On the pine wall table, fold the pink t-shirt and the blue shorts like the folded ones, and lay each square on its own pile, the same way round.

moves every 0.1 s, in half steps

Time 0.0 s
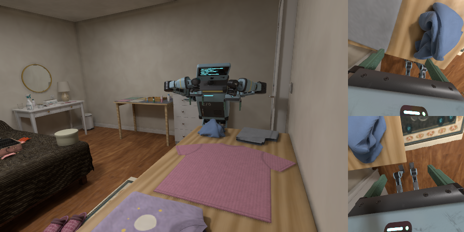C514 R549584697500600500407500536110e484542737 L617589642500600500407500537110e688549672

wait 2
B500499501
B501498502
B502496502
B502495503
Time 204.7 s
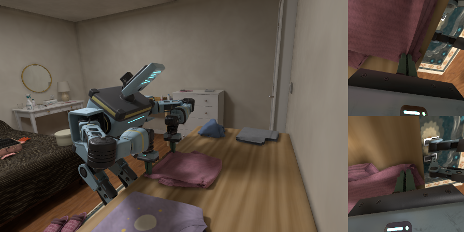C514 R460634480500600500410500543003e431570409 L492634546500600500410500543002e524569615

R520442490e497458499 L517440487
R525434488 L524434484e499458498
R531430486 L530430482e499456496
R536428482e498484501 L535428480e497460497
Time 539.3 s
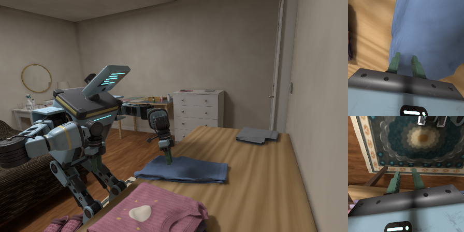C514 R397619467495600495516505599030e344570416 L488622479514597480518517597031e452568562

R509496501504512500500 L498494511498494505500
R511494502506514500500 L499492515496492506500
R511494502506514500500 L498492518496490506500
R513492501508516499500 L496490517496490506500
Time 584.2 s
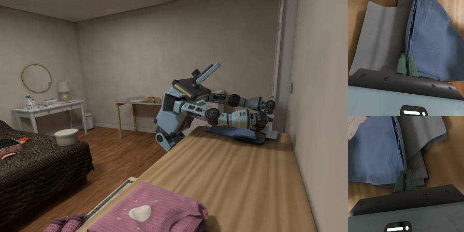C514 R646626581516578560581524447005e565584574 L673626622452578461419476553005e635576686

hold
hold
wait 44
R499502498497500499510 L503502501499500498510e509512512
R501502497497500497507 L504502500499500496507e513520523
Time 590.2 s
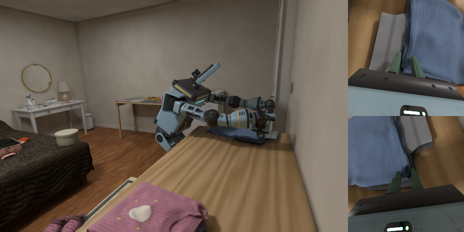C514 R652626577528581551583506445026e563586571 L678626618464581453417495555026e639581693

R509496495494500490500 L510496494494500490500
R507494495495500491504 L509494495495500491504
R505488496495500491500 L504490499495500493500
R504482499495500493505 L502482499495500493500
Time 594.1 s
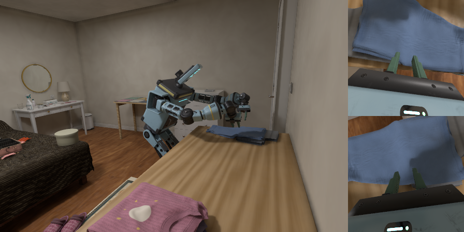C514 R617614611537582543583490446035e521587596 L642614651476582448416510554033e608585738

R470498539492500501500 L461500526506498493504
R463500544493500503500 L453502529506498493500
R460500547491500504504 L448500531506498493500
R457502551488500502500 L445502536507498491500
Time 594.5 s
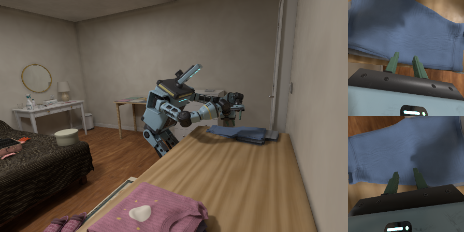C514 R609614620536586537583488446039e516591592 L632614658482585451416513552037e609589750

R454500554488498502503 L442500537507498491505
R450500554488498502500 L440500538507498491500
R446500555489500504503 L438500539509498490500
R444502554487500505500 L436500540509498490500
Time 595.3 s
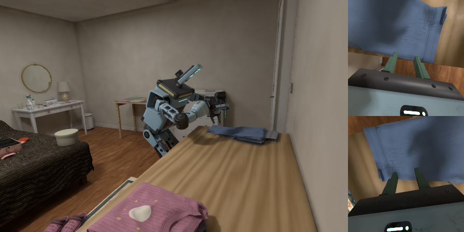C514 R585616642534592519584480449045e509594588 L605615675498592461416519551045e609592767

R444512543490500502500 L440514534505496492500
R447516540492500501500 L444518532506498493500
R450518536493500503500 L449518528506498493500
R454518531493500503500e502534516 L454518526506498493500
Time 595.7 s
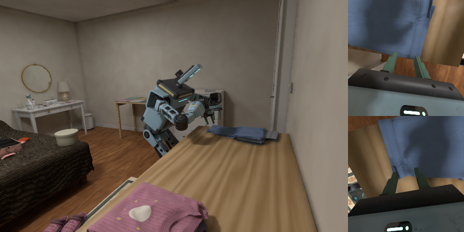C514 R573619650533594513584478450045e509596588 L593619681504594465416522549045e608594771

R459516528494500500500e503564535 L460518524504498494500
R466516522494500500500e501572540 L465516520502498495500
R472512517e499556537 L472512515503500497500
R484506508e500530522 L484506508
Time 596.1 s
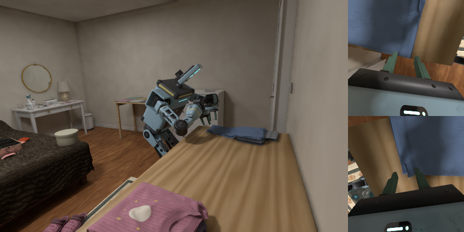C514 R566622655533594510584476451045e509609596 L586622686508594467416524549045e608596772

R494502502498500501500e501510508 L494502502502500499500
hold
hold
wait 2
R503504501501500502500 L499504498501500502500
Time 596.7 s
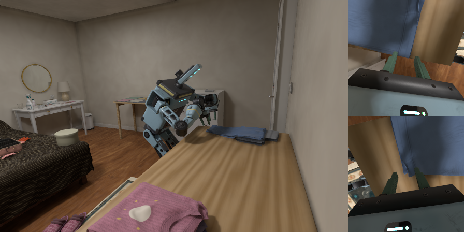C514 R566622655533594509584476451045e509610597 L586622686508594468416524549045e608596771

R505510502501500504500 L498508494503500503500
R509514501502500506500 L497514493504498505500
R510516498501500508500 L497518493504498505500
R508518499502498510500 L496520495507498506500
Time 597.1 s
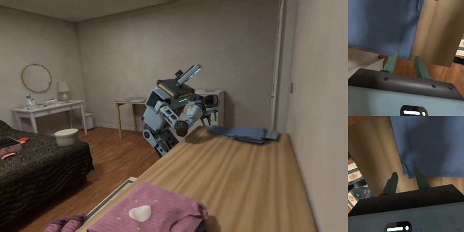C514 R568625655528595510585480451045e509611598 L585625684505595470415520549045e607597769

R508520499504498509500 L496522495507498508500
R506524500504500509500 L496526495507498508500
R504526500502500510500 L497528497507498506500
R503526501 L499526498
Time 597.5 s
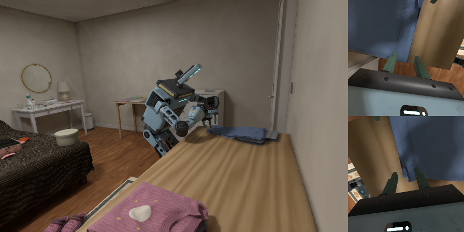C514 R569630655521597512586487451045e510612599 L584630683501597475414513549045e607600767

R500526500 L500526500503500501500
R497526499 L500526500
R499524498 L500524500
R500522500 L500520500e498502507
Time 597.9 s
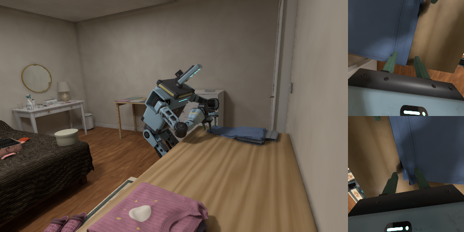C514 R569635655521597512586488451045e508615599 L584636683500597477414512549045e605602768

R500518500 L500516500
L500510500
hold
hold
R502504499500500500495 L500506500501500502495
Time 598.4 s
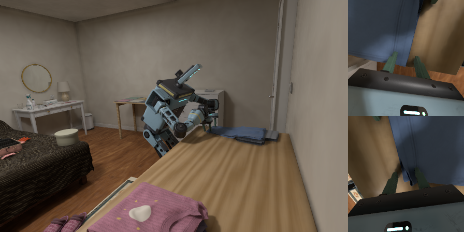C514 R569637655521597512586488451045e507615599 L584637683500597476414512549045e605602768

R504506499 L502506499500500500500
R506506498499500498489 L506506498499500498490
R507506495496500495500 L507504497497500497500
R510506494495500493483 L507504497496500495493
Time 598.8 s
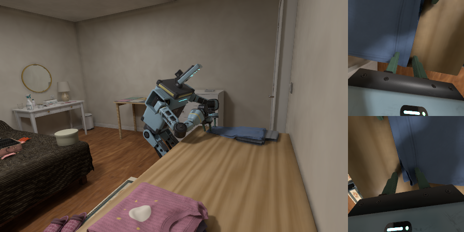C514 R569637655521597512586487451041e507615599 L585637683502597475414514549035e605602769

R512506493497500493500 L507506497498500494500
R509504496497500493492 L507504497498500494492
R509504495495500493500 L509506495495500493500
R509504496495500491493 L507504495495500493494
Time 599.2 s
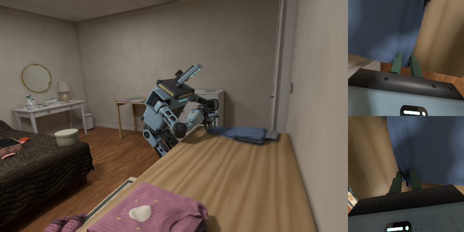C514 R571637654526596509586481452022e506615599 L586637682506596472415519549022e605602769

R509504496494500490500 L509506496495500491500
R506504498493500488494 L509506496493500488493
R507506495492500484500 L509506496492498484500
R509506495492500484496 L507506497492498484495
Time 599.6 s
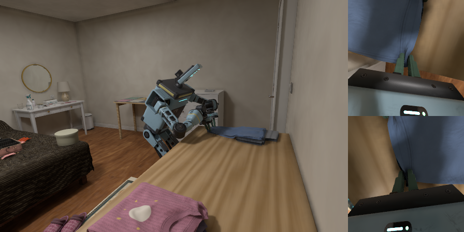C514 R572637653535594504583471453011e505615598 L587637682514594468417529547011e605603770

R510508494494500490500 L509508496496500489500
R509510495 L509508496
R509510495 L510510494500500500500
R510512494 L510510494
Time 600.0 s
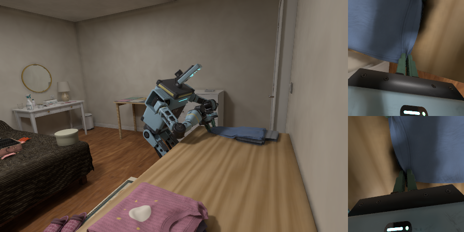C514 R573637653539592502582466454008e504616598 L588637681519592466418534546005e605603771

hold
hold
hold
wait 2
R510502494 L509502495
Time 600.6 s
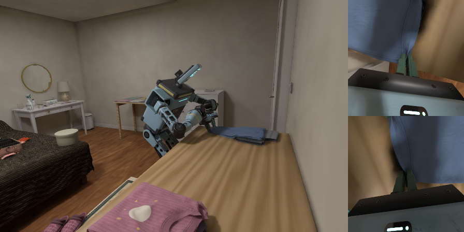C514 R573637653539592502582466454008e504616598 L588637681519592466418534546005e605603770

R510492494500502500500 L509492495
R507482495501500502500 L507480497501500502500
R504472499501500502500 L506470498501500502500
R504466499501500502500 L506464498501500502500e512476491
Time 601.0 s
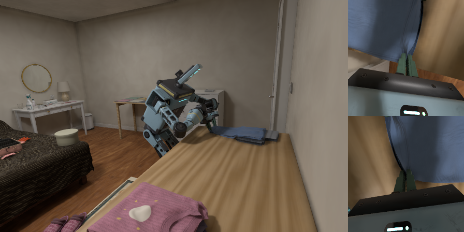C514 R575633652538592502582467454006e507614598 L590633680518592466418533547004e606602769

R506462498501502504500e520476497 L505462496501500504500
R507458497 L509458495501500504500
R510452494501500504500 L510454494503500503500
R512450493503500503500 L514450492503500503500
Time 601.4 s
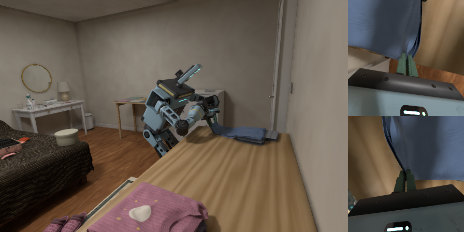C514 R576624651536593503583470453006e511609598 L591625679516593468417530547004e608596767

R516446492503500503500 L517446489501502504500
R522444490501500504500 L522444490501502504500
R525442486501500504500 L524442489502500506500
R527442486502502506500e526440490 L527442486502500506500
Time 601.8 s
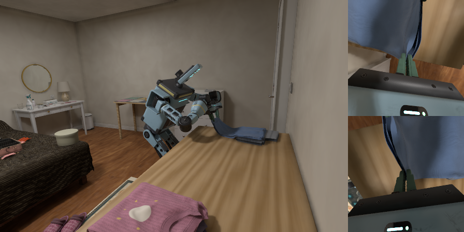C514 R580612649533594505584473452005e517602598 L596612677512594469416527548004e610590762

R528442483504502505495e520422479 L528442483503500503500
R530444482e517424483 L530444482503500503500
R530448482501500504500e515430488 L530448482
R531452481501502504500e512434493 L532450483501502504500
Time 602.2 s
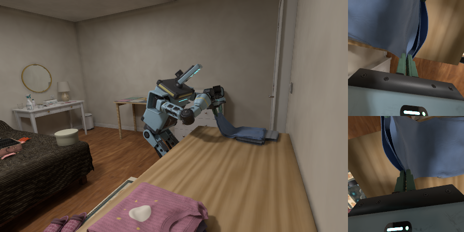C514 R587600645530595506584477451004e521586595 L602601673510595470416524549004e612583757

R533452481503502503500e513444499 L534452483501502504500e505452481
R533456481503500503500e512450504 L535456480501500504500e506444487
R533460481501500504500e510448505 L535460480e504454481
R533462481501502502500e511454506 L533462481501500502500e500466478
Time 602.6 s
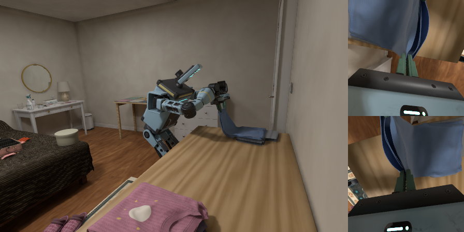C514 R594590641527596508584480450004e524574595 L610591669507596472416521550004e613573753

R531466481501502502500 L532466483501502504500e499464481
R530470482 L530468484e499458485
R528472483501502502500 L528472485501500502500e498464484
R524478484 L525478486
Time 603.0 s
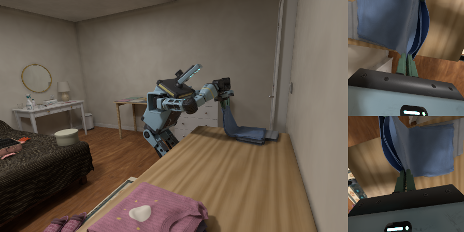C514 R600584638526596508584482449004e527567598 L616584665504596473416518551004e612565749

R521480488501500502500 L521482488
R512488493 L512488493500500500500
hold
hold
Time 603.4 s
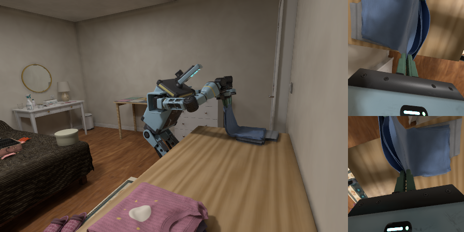C514 R603581636525596509584483449004e528565600 L619581664504596473416517551004e612563747

hold
hold
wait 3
B502500500
B509500500
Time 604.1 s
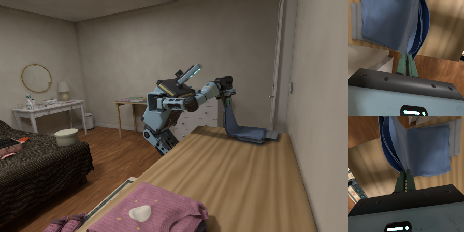C514 R603581636525596509584483449004e529565600 L619581664504596473416518551004e612563747

B522500500
B537501500
B550501500
B557501500
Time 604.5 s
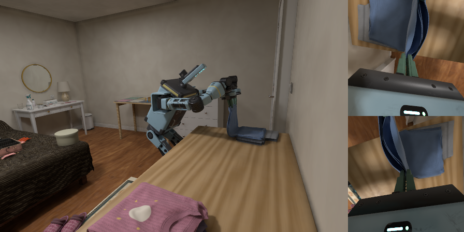C514 R615581629525596508584482449004e541565593 L631581657504596473416518551004e624563740

L504502499 B559500500
B557500500
B551501500
B541501500
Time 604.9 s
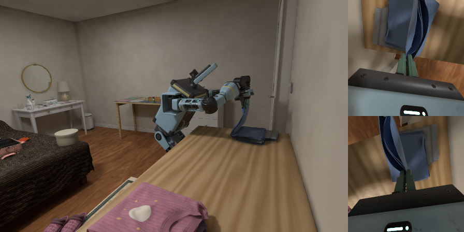C514 R637581616525596509584483449004e562565580 L653582643504596473416517551004e645563727

B528501500
B513500500
hold
hold
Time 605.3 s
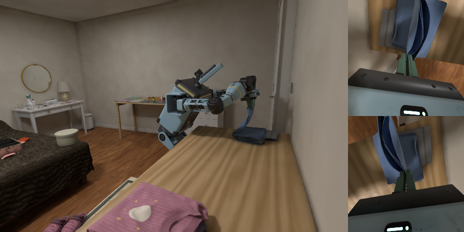C514 R644581612525596509584483449004e569565576 L660582640504596473416517551004e652563723

hold
hold
hold
hold
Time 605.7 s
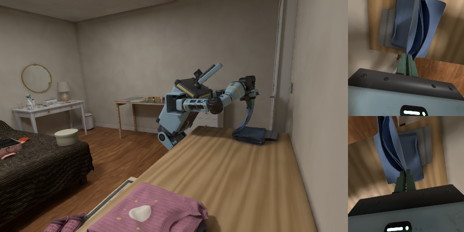C514 R643581612525596509584483449004e568565576 L659582640504596473416518551004e652563724

hold
hold
hold
hold
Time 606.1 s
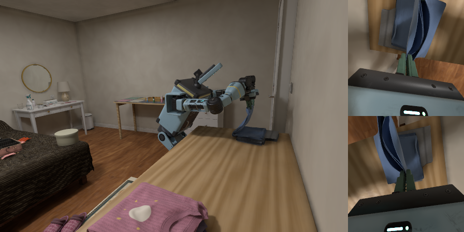C514 R643581612525596509584483449004e568565576 L659582640504596473416518551004e652563724

hold
hold
hold
R510504494 L510504494
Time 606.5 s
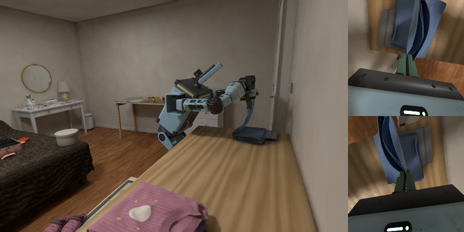C514 R643581612525596509584483449004e568565576 L659582640504596473416518551004e652563724

R519508488 L522508490
R528512483 L528514485
R531516480500502500500 L532516483500502500500
R534518478 L535518480
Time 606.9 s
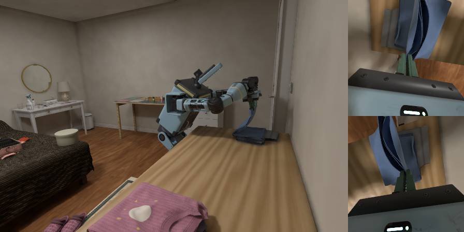C514 R648584609525596509584483449004e570565578 L665584637503596473416517551004e651564721

R536522477 L539520479
R537526475499502498500 L541526478
R539528474 L543530477502502499500
R539532474 L543532477
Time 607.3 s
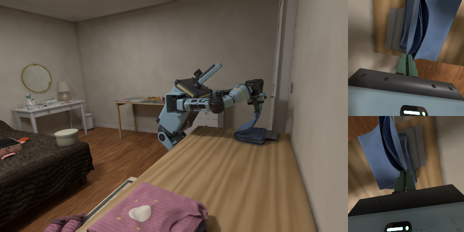C514 R657589604525596509584483448004e573565582 L673590632503596473416517552004e650565715

R539534472 L543534477
R539540474497504499500 L543538477499502496500
R539542472497504497500 L543542477
R535546474 L541546478499502496500
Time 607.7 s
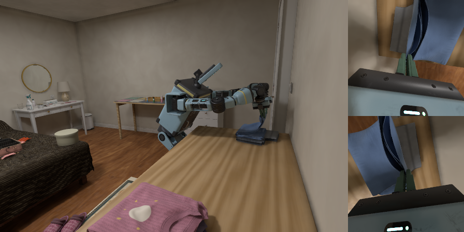C514 R665597599526596508583482447004e577566588 L682598627503596473417518553004e648566708

R533548474497502497500 L539548479498502494500
R530550478497504497500 L534548483
R526548479497504497500 L531546486499500496500
R521546483496502495500 L527544487498500494500
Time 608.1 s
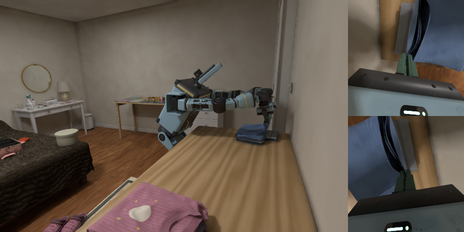C514 R672608595528596507582480446004e580568595 L689608622505596472418520554004e645569702

R518544485496500495500 L522544490498500494500
R514540486496502495500 L518540491496500495500
R513536489 L517536494496500495500
R509532490497502497500 L513532495
